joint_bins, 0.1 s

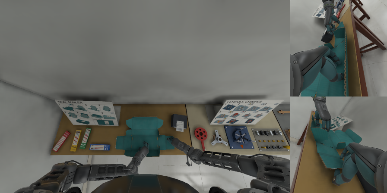R joints 13 59 -103 90 -115 -37 144, 161 -220 773, 24 25 -94, 50 79 34, 26, tips 16 18 107, 16 75 107, 6 43 74, -10 40 66. L joints -1 31 -95 95 -58 -53 58, 115 22 779, 39 15 -91, -49 87 -7, 32, tips 14 -23 124, 21 -70 126, 4 -70 125, -12 -70 122. Torso joints 556. Base. Head 0 69. Camera 216 0 1695, 36 0 -93, 0 -100 0

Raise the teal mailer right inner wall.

129 129 127 131 126 128 130 67 128 128 128 128 128 128 128 128 128 128 128 128 128 128 128 128 128 128 128 92 128 128 128 128 128 128 128 128 128 128 128 128 128 128 128 128 128 128
